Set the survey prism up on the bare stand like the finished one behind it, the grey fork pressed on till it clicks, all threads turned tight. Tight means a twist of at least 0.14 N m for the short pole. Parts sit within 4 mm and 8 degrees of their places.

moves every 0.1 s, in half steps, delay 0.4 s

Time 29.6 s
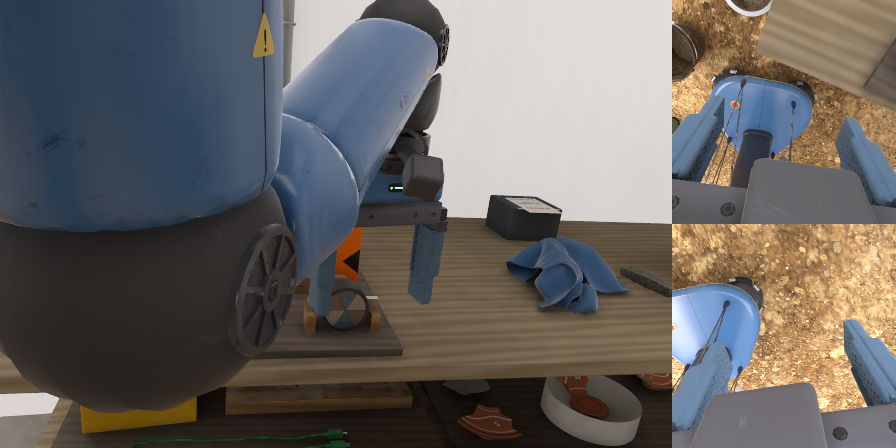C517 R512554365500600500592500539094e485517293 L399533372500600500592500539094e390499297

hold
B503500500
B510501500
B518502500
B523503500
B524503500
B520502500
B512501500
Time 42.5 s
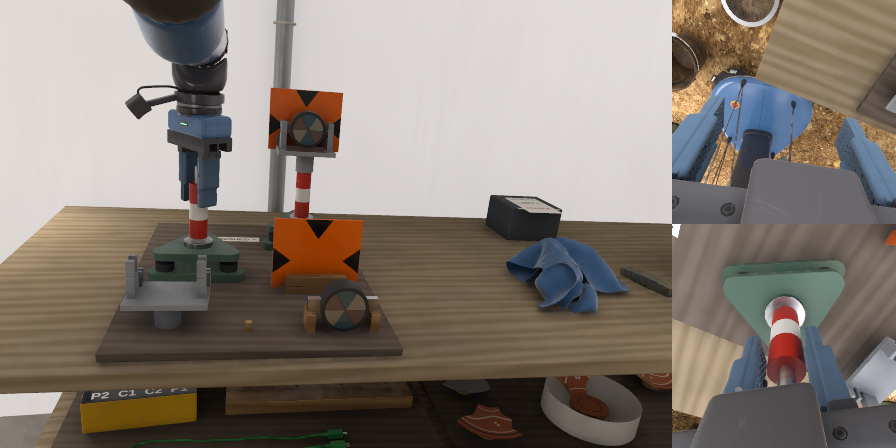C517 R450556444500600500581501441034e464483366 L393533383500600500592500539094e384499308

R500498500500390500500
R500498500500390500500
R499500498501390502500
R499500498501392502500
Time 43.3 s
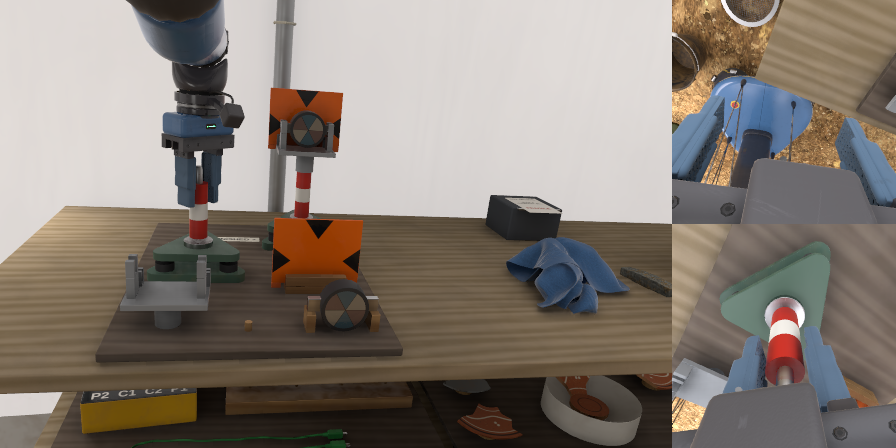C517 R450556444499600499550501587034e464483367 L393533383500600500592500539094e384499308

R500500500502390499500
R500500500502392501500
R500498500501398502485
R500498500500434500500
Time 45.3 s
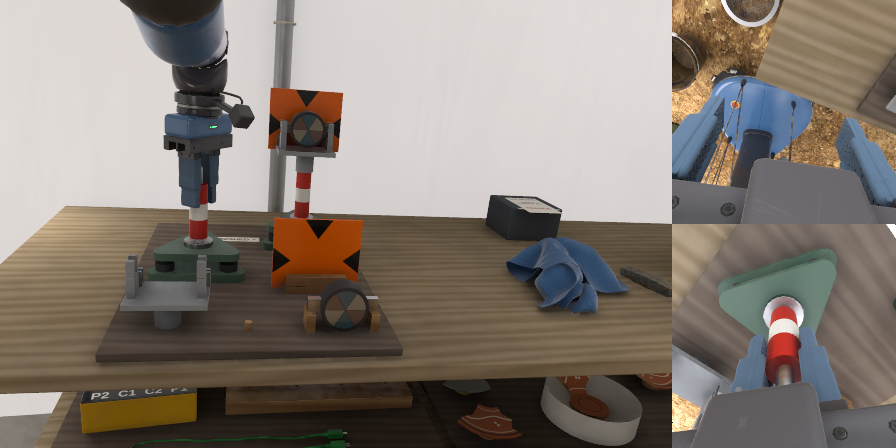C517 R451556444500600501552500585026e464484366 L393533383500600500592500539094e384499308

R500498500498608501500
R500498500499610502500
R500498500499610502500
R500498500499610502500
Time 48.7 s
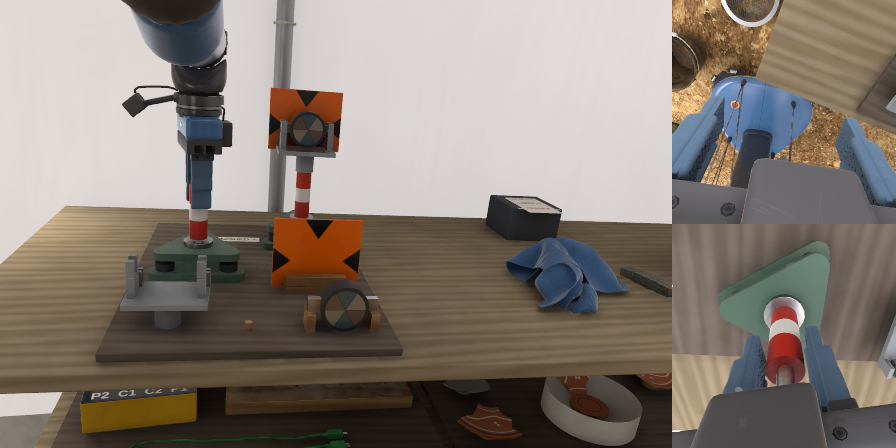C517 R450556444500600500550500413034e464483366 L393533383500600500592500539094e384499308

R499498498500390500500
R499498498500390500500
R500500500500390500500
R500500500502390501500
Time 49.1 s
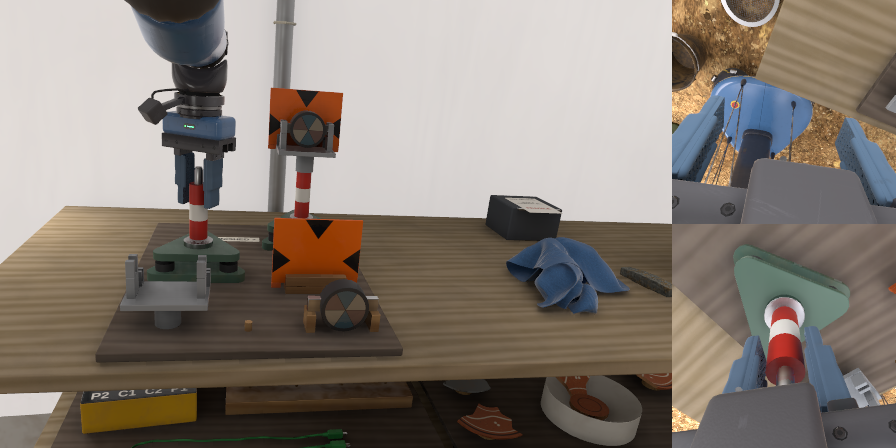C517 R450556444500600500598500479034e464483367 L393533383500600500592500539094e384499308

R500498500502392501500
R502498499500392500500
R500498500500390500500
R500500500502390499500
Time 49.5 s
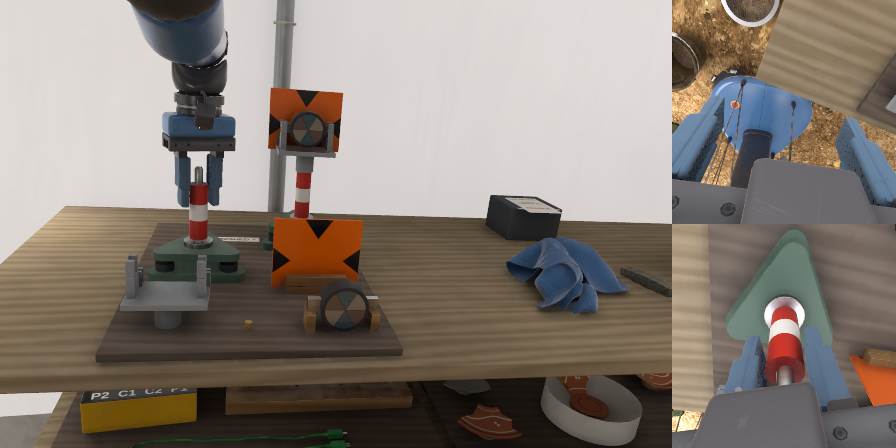C517 R450556444499600500581501559034e464483367 L393533383500600500592500539094e384499308

R500500500502392499500
R499500498500392500500
R499498498500390500500
R500498500500390500500
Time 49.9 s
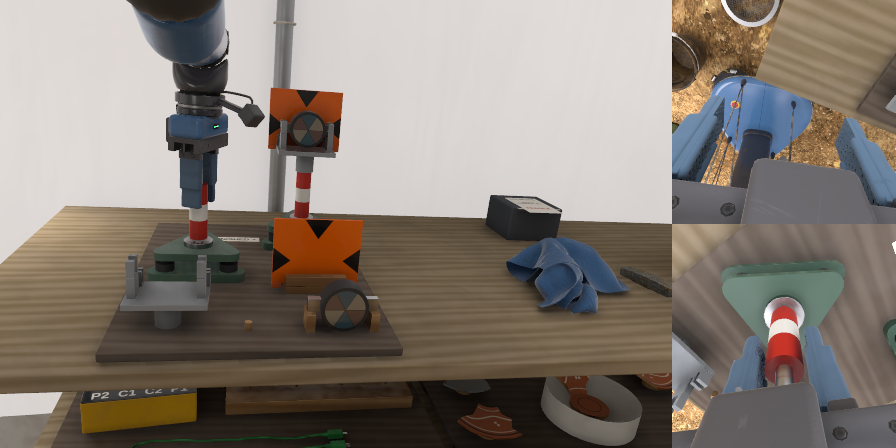C517 R450556444499600500510500599034e464483367 L393533383500600500592500539094e384499308

R500500500502398499485
R500500500502434501500
R499500498500472500500
R500498500500492500500
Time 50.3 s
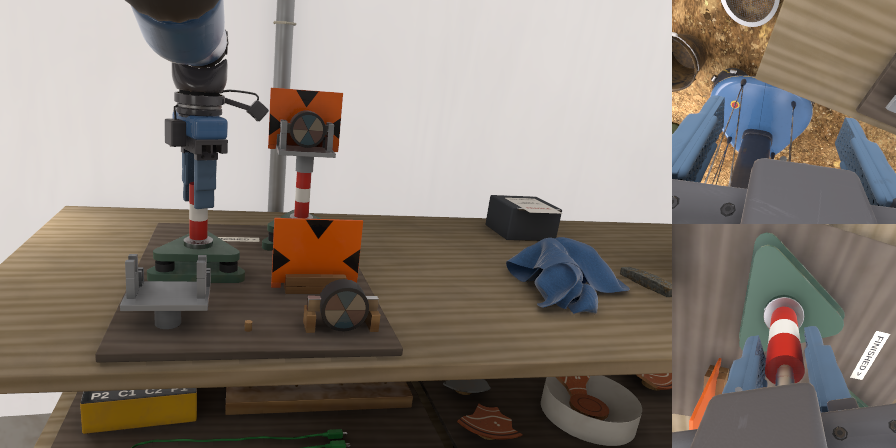C517 R450556444500600500433500574034e464483367 L393533383500600500592500539094e384499308

R500498500500506500500
R500500500500546500500
R500500500500588500500
R500500500500606500500
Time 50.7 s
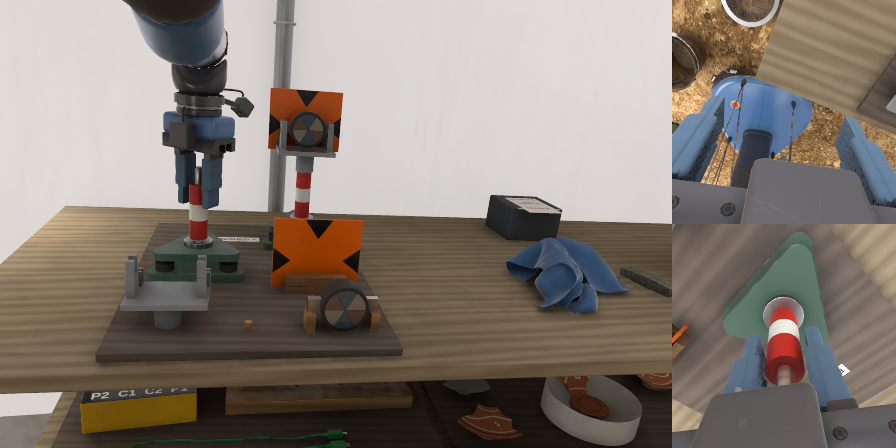C517 R450556444500600500409500541029e464483366 L393533383500600500592500539094e384499308

R500500500498608501504
R500500500498610501500
R500500500498610501500
R500500500498610501500
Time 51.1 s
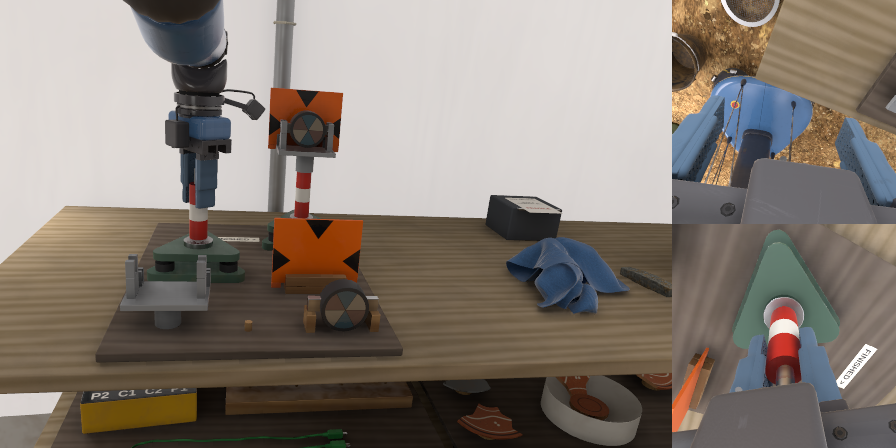C517 R451556444500600500435500576026e464483366 L393533383500600500592500539094e384499308

R500500500498610501500
R500500500498608501500
R500500500498608501500
R500500500498610501500
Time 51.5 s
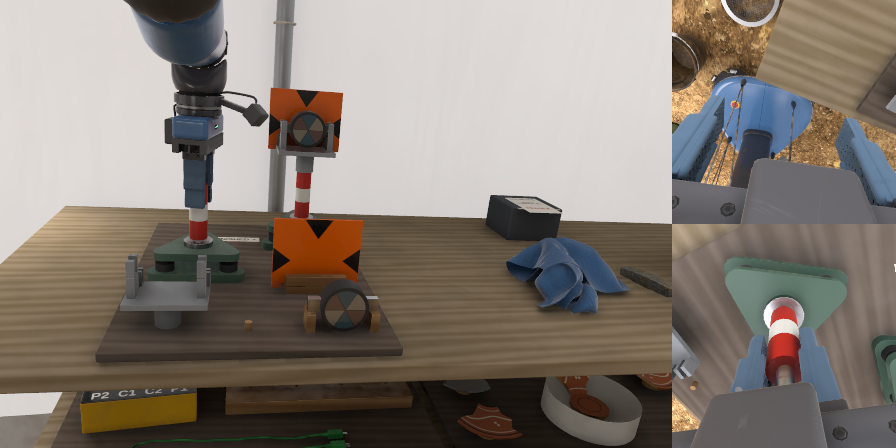C517 R451556444500600500513500599026e464483366 L393533383500600500592500539094e384499308

R500500500498610501500
R500500500499610502500
R500500500499610502500
R500500500499610502500
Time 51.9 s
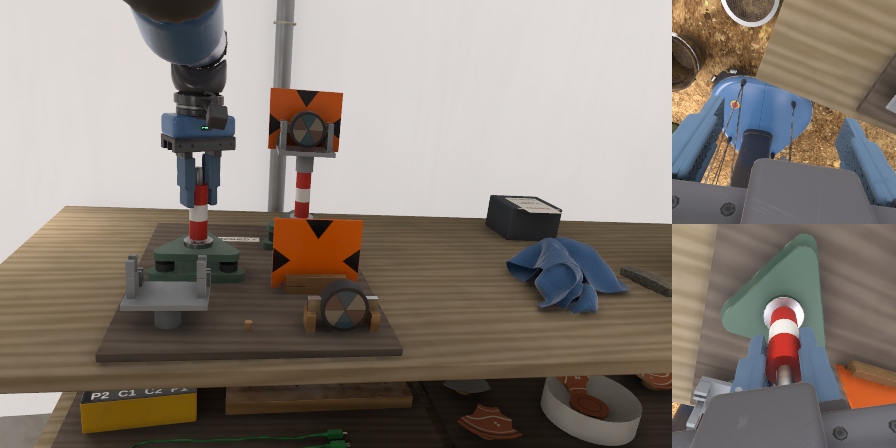C517 R451556444500600500582500557026e464483366 L393533383500600500592500539094e384499308

R500500500499608502500
R500500500499608502500
R500500500499610502500
R500500500499610502500
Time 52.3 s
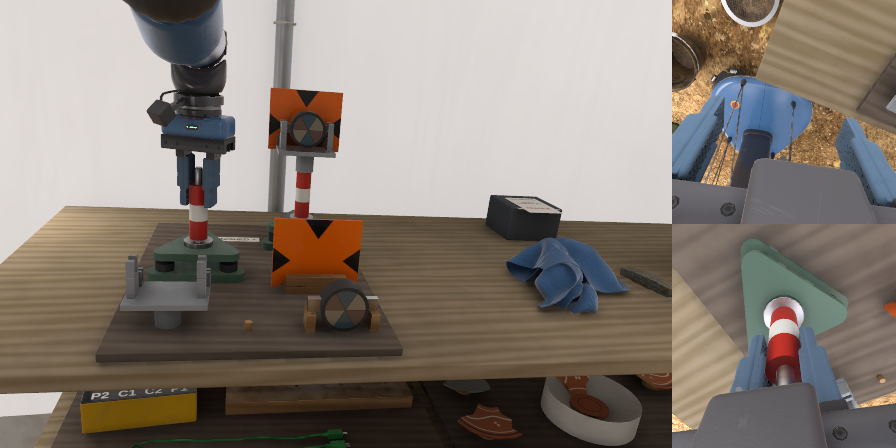C517 R451556444500600500597500476026e464483366 L393533383500600500592500539094e384499308

R500500500499610502500
R500500500501610502500
R500500500501608502500
R500500500500608500500
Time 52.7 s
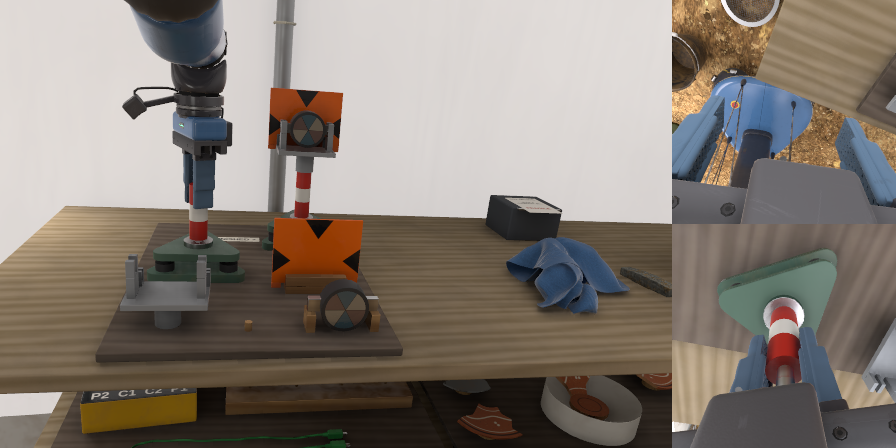C517 R451556444500600500548500412026e464483367 L393533383500600500592500539094e384499308

R500500500500610500500
R500500500501610502500
R500500500500602500510
R500500500500566500508
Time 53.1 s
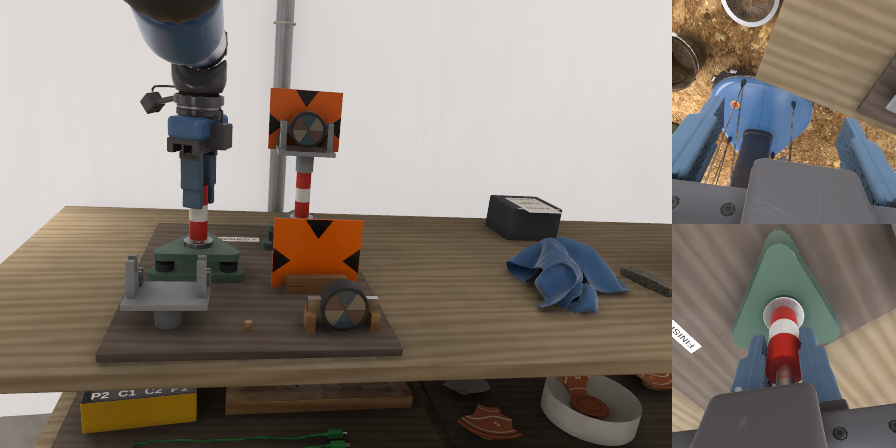C517 R451556444500600500467500406026e464483367 L393533383500600500592500539094e384499308

R500500500501528502500
hold
R500500500500502500500
hold
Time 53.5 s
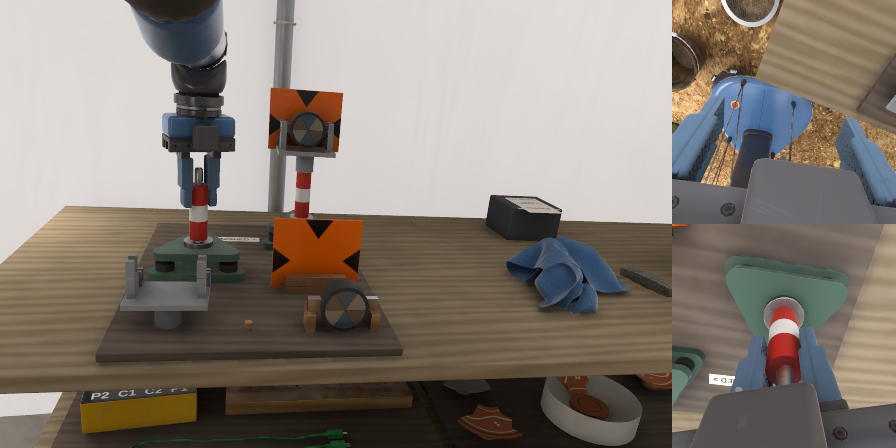C517 R451556444500600500411500455026e464483367 L393533383500600500592500539094e384499308

hold
R499498498
hold
hold
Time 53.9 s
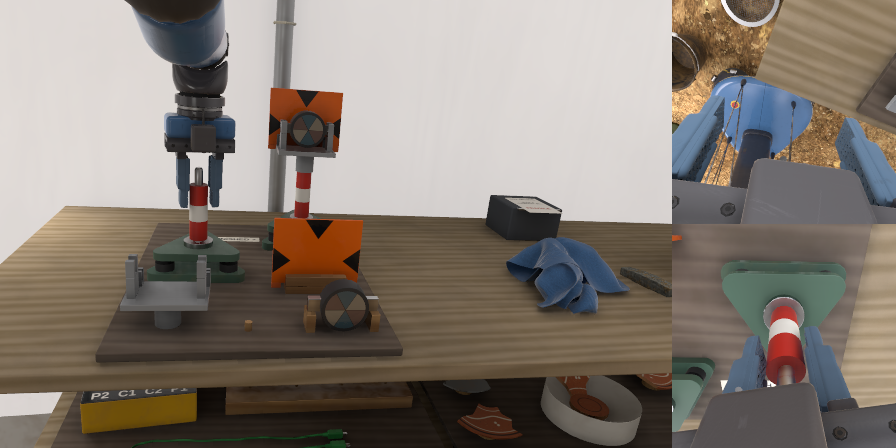C517 R451557444499600500407499462034e464483367 L393533383500600500592500539094e384499308

hold
R500500500500454500500
R500500500500406500500
R500498500500392500500
R500498500500392500500
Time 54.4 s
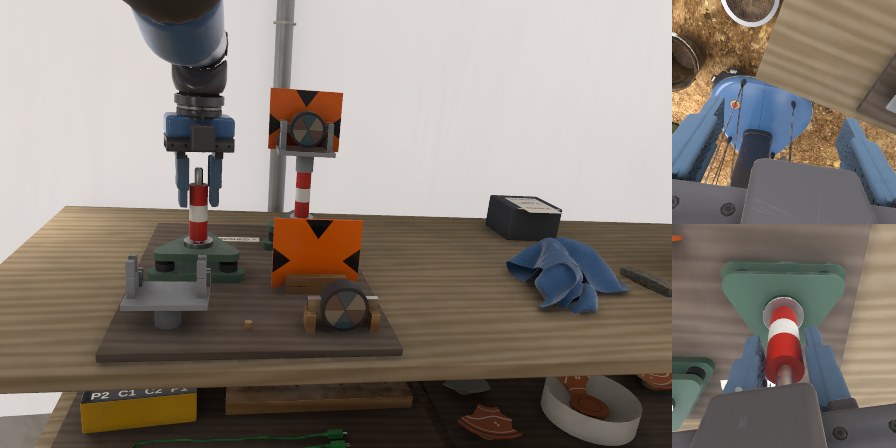C517 R450556444499600500408500462034e464483366 L393533383500600500592500539094e384499308

R500498500501392502500
R500498500501390502500
R502500499502390499500
R500500500502390499500
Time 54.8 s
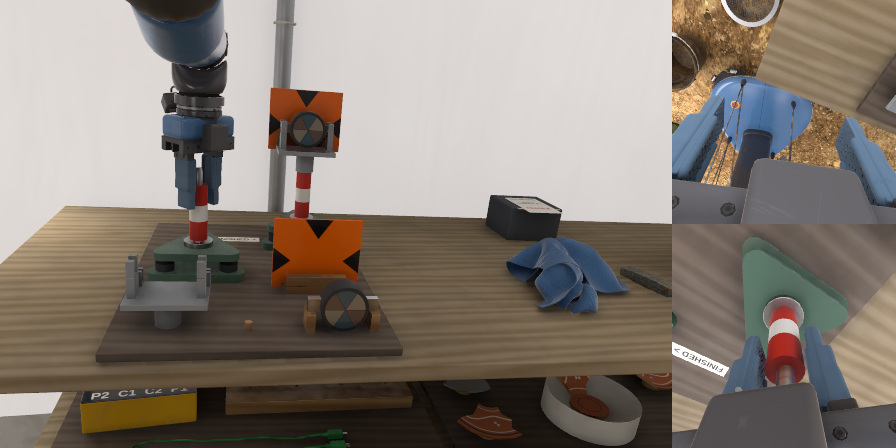C517 R450556444500600500450499413034e464483367 L393533383500600500592500539094e384499308

R499500498500390500500
R499498498500392500500
R500498500500392500500
R500500500500390500500
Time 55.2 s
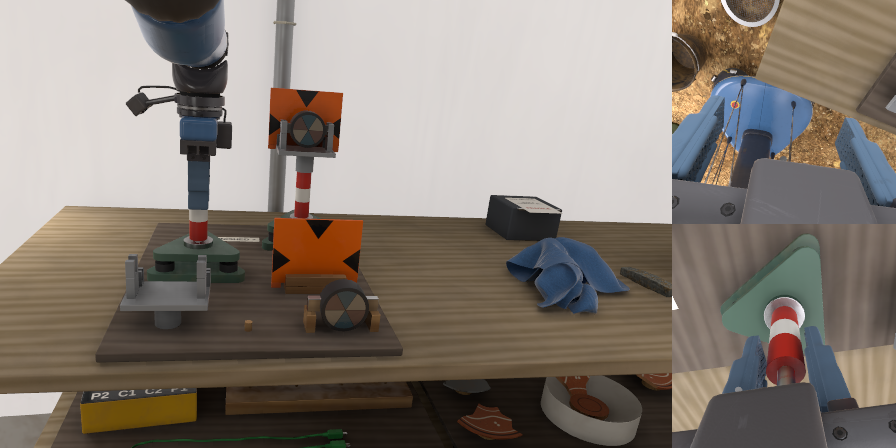C517 R451557444500600500531500405034e464483367 L393533383500600500592500539094e384499308

R500500500500390500500
R500498500501390502500
R500498500501392502500
R501500498502392499500
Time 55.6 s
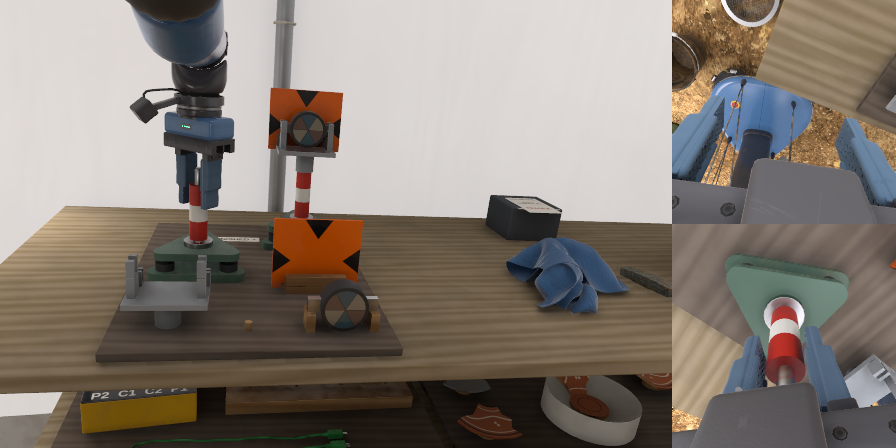C517 R450556444500600500591500459034e464483367 L393533383500600500592500539094e384499308

R499500498502390499500
R499500498500390500500
R500498500500392500500
R500498500500392500500
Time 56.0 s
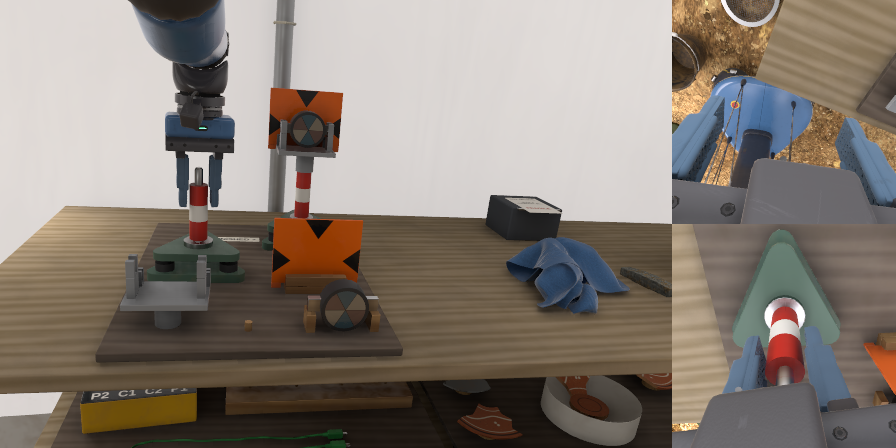C517 R451556444499600500591501541034e464483367 L393533383500600500592500539094e384499308

R500500500502390499500
R500500500502390499500
R500498500500392500500
R500498500500392500500
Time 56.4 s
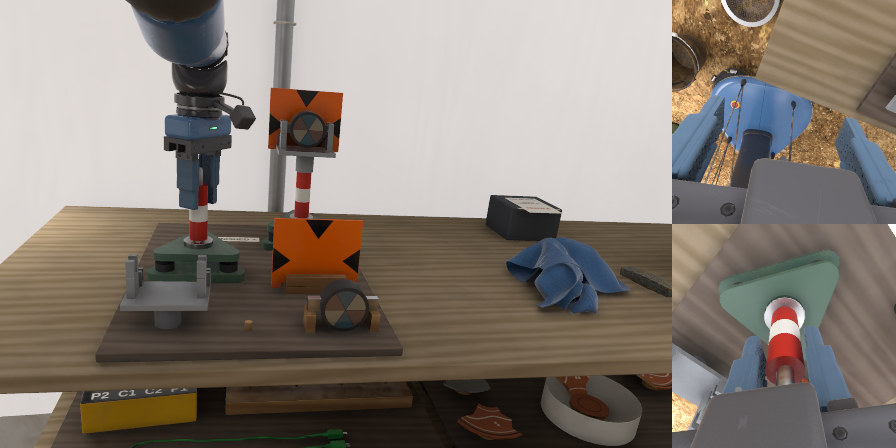C517 R450556444499600500531501595034e464483367 L393533383500600500592500539094e384499308

R500500500501390502500
R499500498501396502485
R502498499500434500500
R502498499500472500500
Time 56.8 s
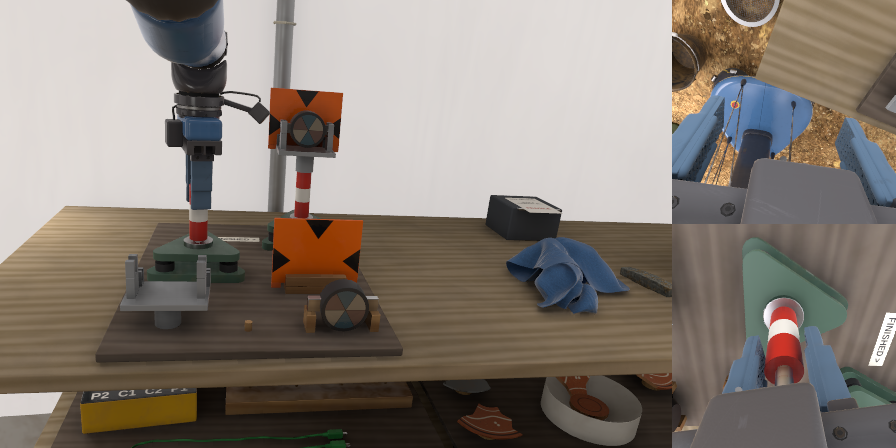C517 R450556444500600500450500587034e464483367 L393533383500600500592500539094e384499308

hold
R500498500502506499500
R500500500500546500500
R500500500500588500500
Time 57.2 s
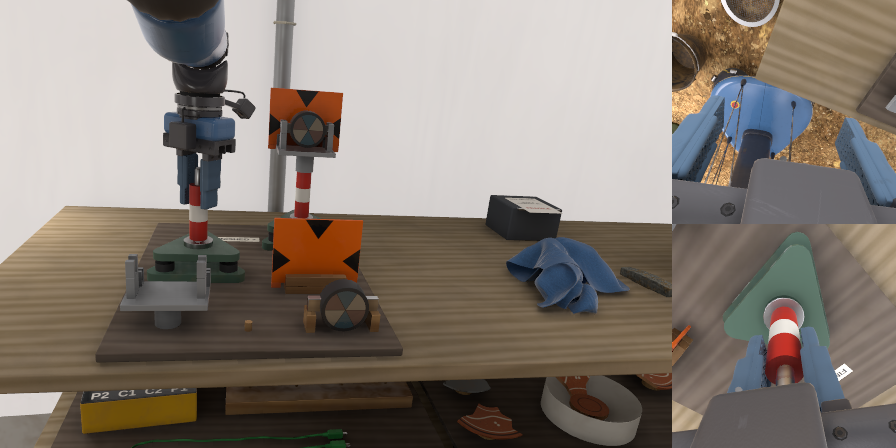C517 R451556444499600499409500542027e464483367 L393533383500600500592500539094e384499308

R500500500500606500504
R500500500500610500500
R500500500500610500500
R500500500500608500500
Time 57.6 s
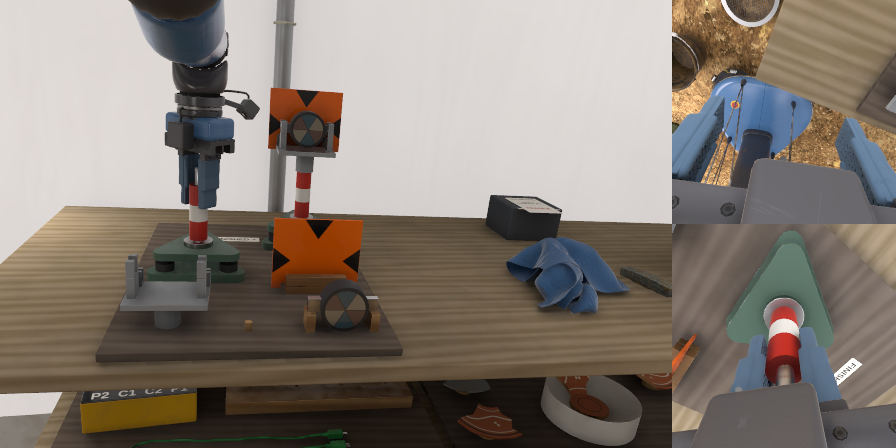C517 R451556444499600500421500561026e464482367 L393533383500600500592500539094e384499308

R500500500500610500500
R500500500498610501500
R500500500498610501500
R500500500498610501500
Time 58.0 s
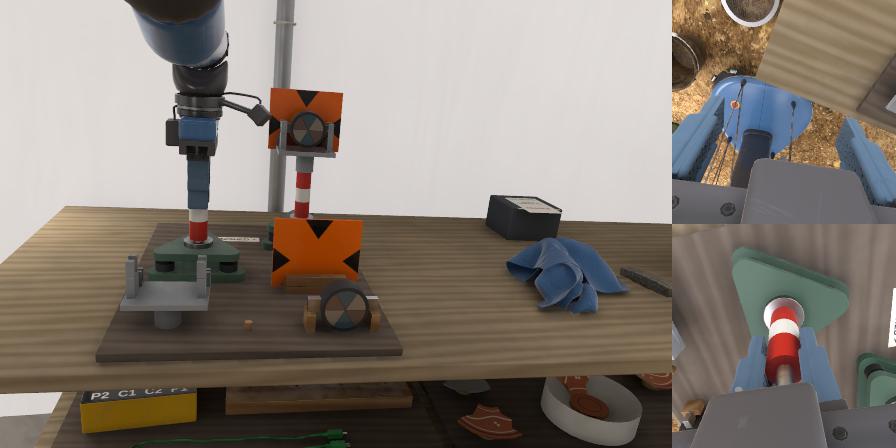C517 R451557444499600500492500600026e464483367 L393533383500600500592500539094e384499308

R500500500498608501500
R500500500498608501500
R500500500498610501500
R500500500498610501500
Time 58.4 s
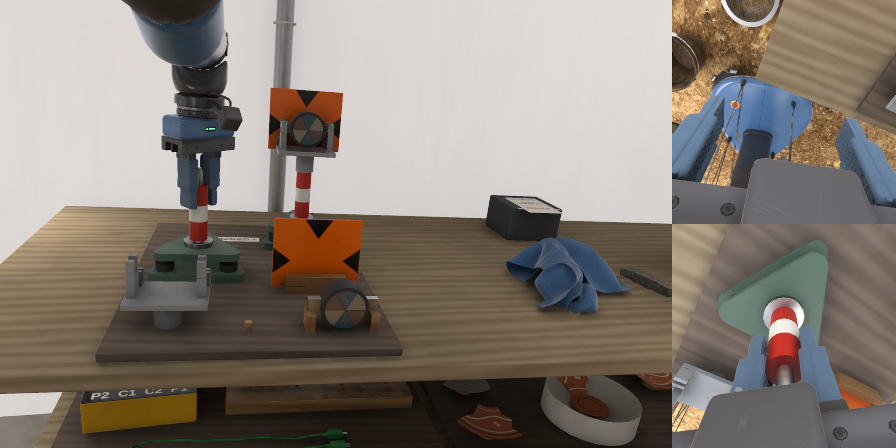C517 R451557444500600501569500572026e464483366 L393533383500600500592500539094e384499308

R500500500499608502500
R500500500499610502500
R500500500499610502500
R500500500499610502500
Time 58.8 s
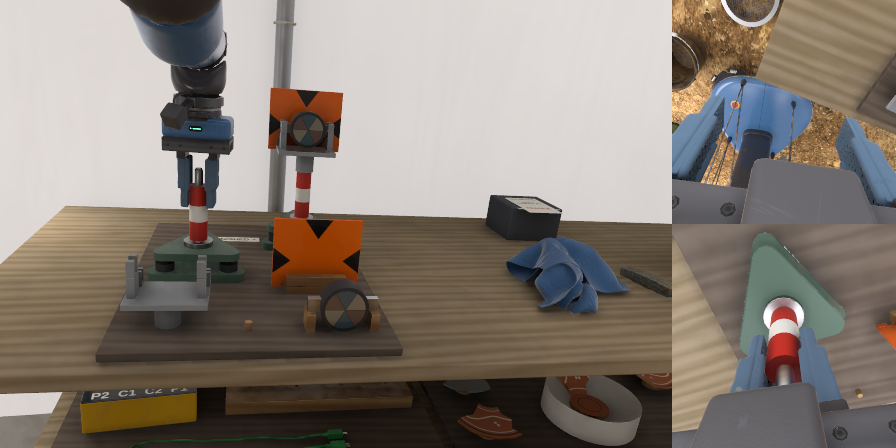C517 R451557444500600501600500497026e464483366 L393533383500600500592500539094e384499308

R500500500499608502500
R500500500499610502500
R500500500499610502500
R500500500499610502500
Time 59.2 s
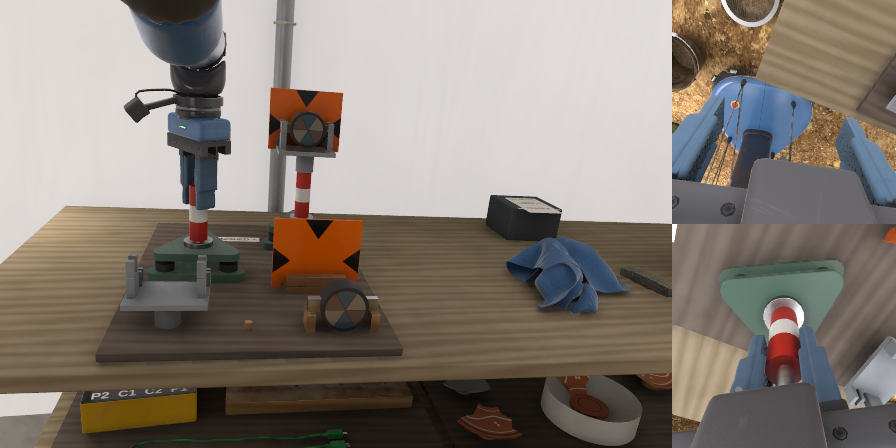C517 R451557444501600500565500424026e464483366 L393533383500600500592500539094e384499308

R500500500501610502500
R500500500501610502500
R500500500501608502500
R500500500501602502510
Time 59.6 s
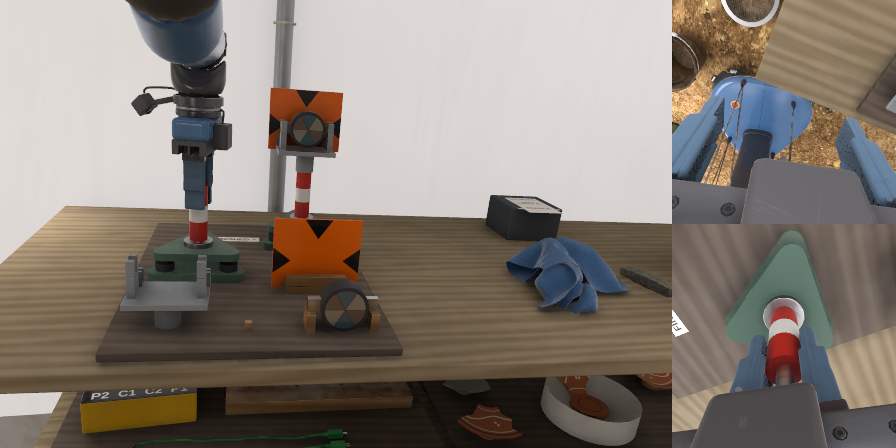C517 R451557444500600500487500401026e464483367 L393533383500600500592500539094e384499308

R500500500501568502508
R500498500501528502500
R500498500501508502500
R500500500
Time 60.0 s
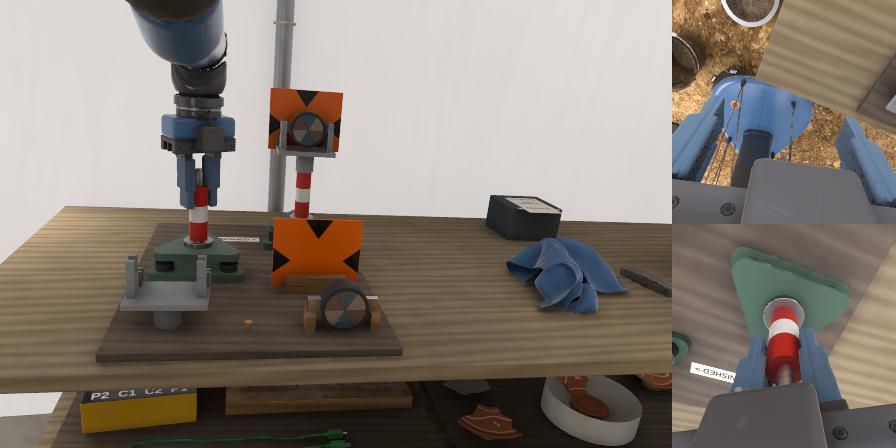C517 R451557444500600500418500442026e464483367 L393533383500600500592500539094e384499308

hold
hold
hold
hold
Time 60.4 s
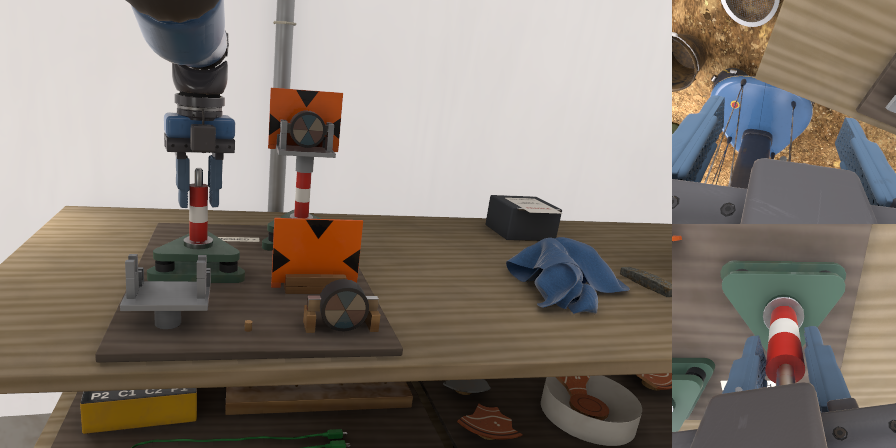C517 R451557444499600500407499462034e464483367 L393533383500600500592500539094e384499308

R499498498500454500500
R499498498500406500500
R500500500500392500500
R500500500502392499500
R500498500502390499500
R499500498500390500500
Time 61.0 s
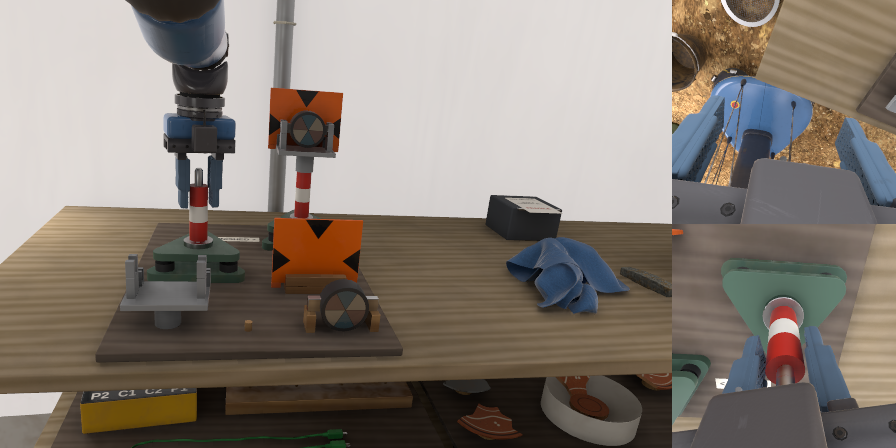C517 R450557444499600500414499449034e464483367 L393533383500600500592500539094e384499308

R500500500500392500500
R500500500501390502500
R500498500501390502500
R502498499500392500500
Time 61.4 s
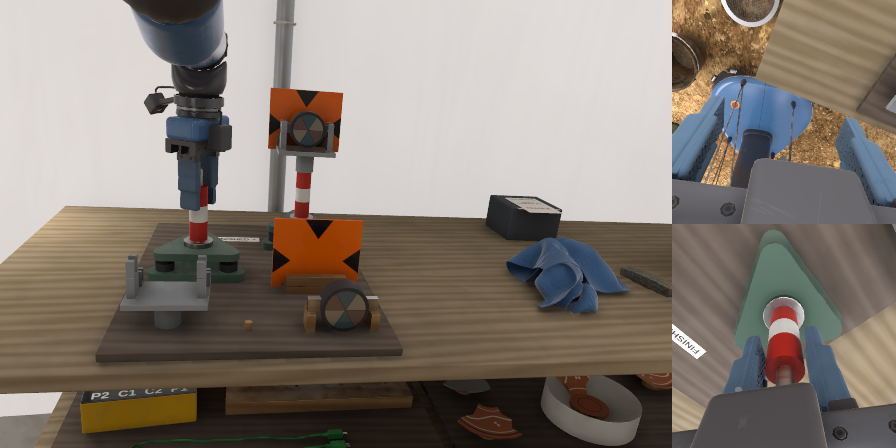C517 R450557444500600500480500402034e464483367 L393533383500600500592500539094e384499308

R502498499502392499500
R499498498502390499500
R499500498500390500500
R499500498500392500500
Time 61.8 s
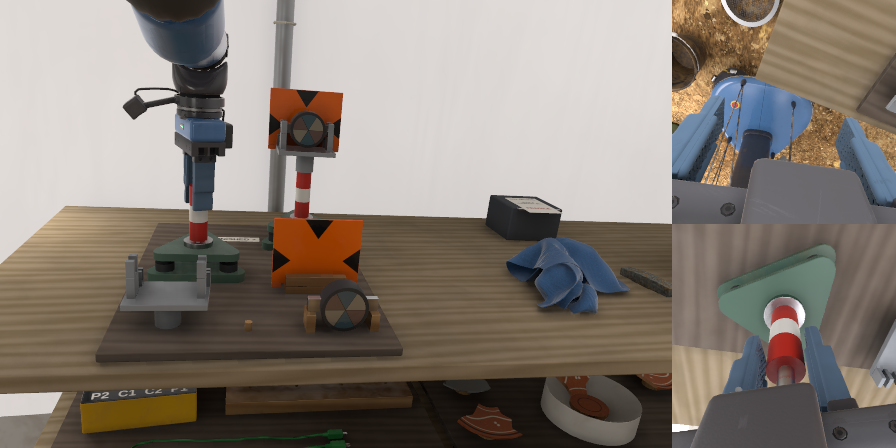C517 R450557444499600500559501420034e464483367 L393533383500600500592500539094e384499308

R500500500500392500500
R500500500500390500500
R500498500500390500500
R500498500502392499500
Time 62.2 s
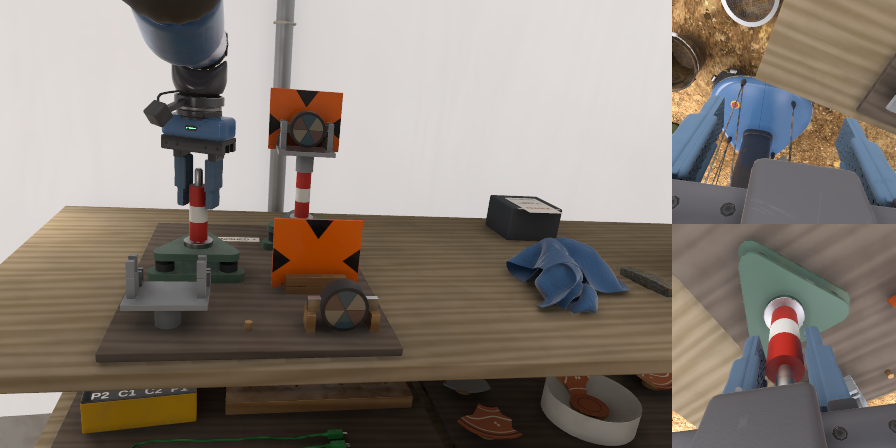C517 R450557444499600500600501490034e464483367 L393533383500600500592500539094e384499308

R500500500502392501500
R499500498500390500500
R502498499500390500500
R500498500500392500500
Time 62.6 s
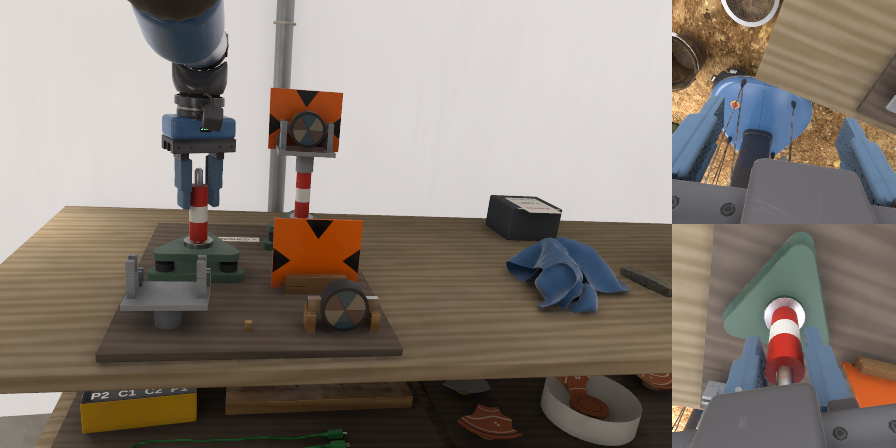C517 R450557444499600499574501567034e464482367 L393533383500600500592500539094e384499308

R500500500502392499500
R500500500502390501500
R499500498500390500500
R499498498500398500485
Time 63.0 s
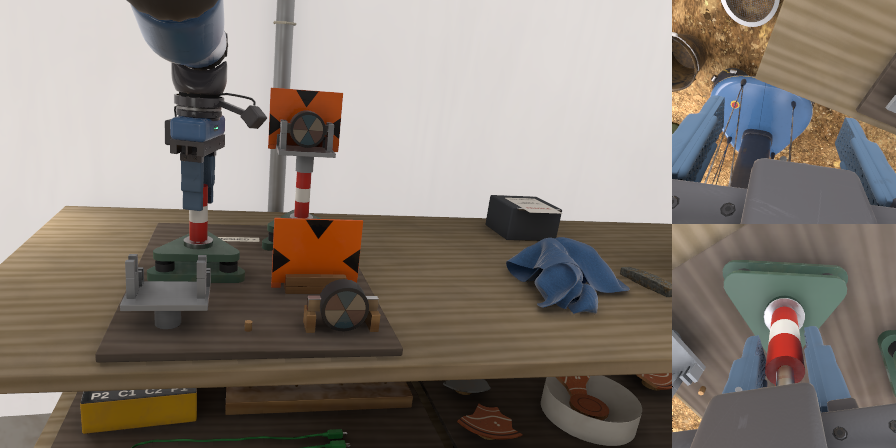C517 R451557444499600500500500600034e464483367 L393533383500600500592500539094e384499308

R500498500500432500500
R500500500500472500500
R500500500
R500500500500506500500
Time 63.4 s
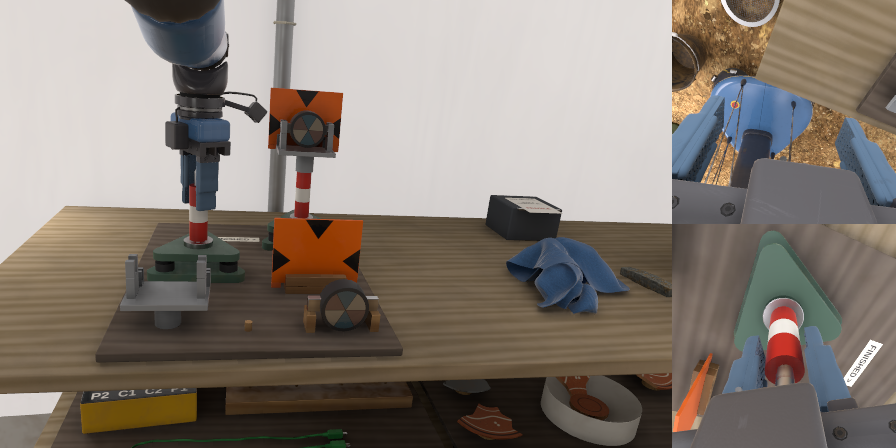C517 R451557444500600500426500567034e464483367 L393533383500600500592500539094e384499308

R500500500500546500500
R500500500500586500500
R500500500500602500504
R500500500500606500500
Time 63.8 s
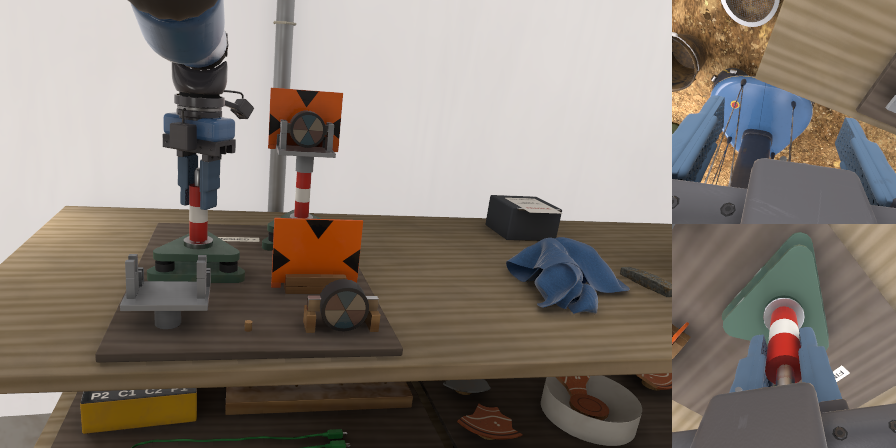C517 R451557444500600500409500540026e464482367 L393533383500600500592500539094e384499308

R500500500500608500500
R500500500500606500500
R500500500498606501500
R500500500498606501500
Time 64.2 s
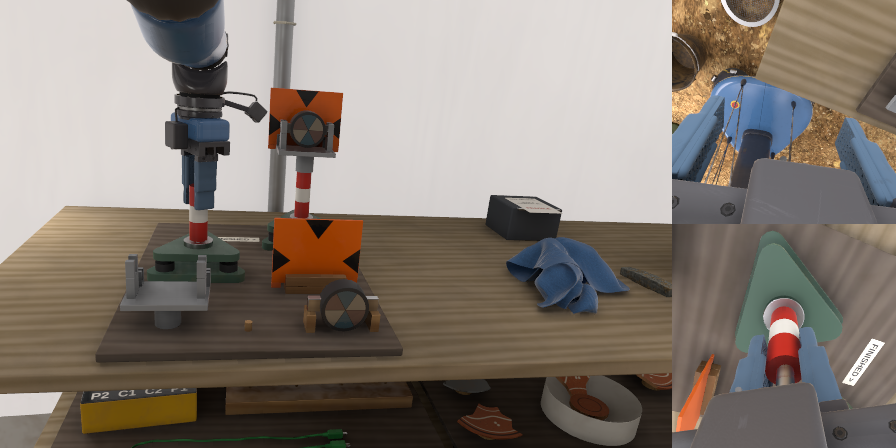C517 R451557444499600500442500582026e464483367 L393533383500600500592500539094e384499308

R500500500498606501500
R500500500498608501500
R500500500498608501500
R500500500498606501500
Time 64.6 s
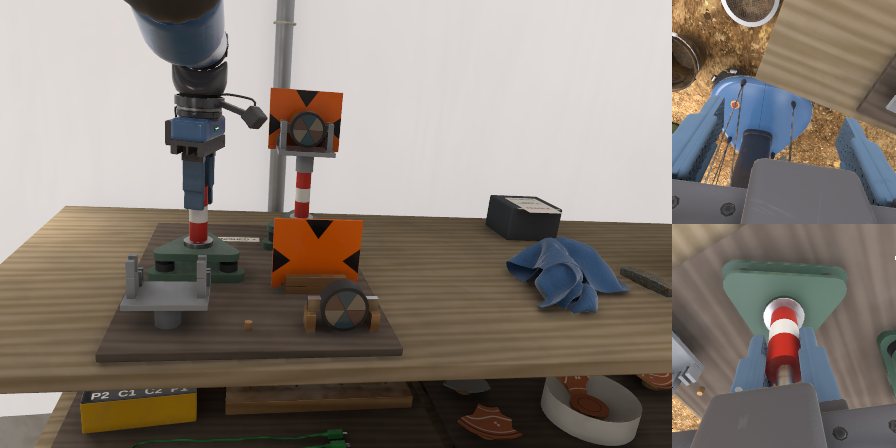C517 R451557444499600500520500598026e464483367 L393533383500600500592500539094e384499308

R500500500498606501500
R500500500498606501500
R500500500498606501500
R500500500499608502500
